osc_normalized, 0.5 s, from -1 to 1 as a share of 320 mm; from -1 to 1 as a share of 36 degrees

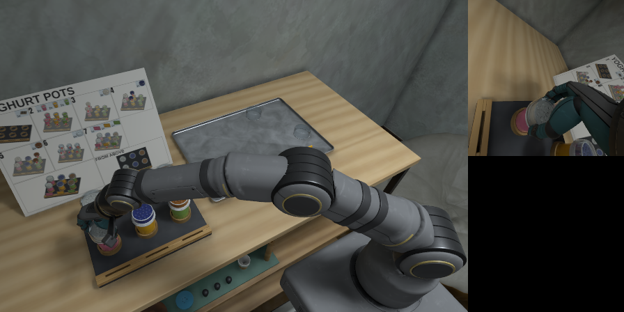R 447 509 92, 0 -1 -100, 70 71 -1, 52, tips 13 8 105, 19 71 105, 3 73 105. Base. Camera 6 434 738, 58 -36 -73, -48 -88 5

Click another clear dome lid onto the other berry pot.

[0.000, -0.003, 0.026, 0.004, -0.007, -0.024, -0.59, 0.000, -0.052, -0.003, -0.001, 0.041, 0.000, -0.001, 0.034, 0.000, 0.000, 0.000, 0.000]
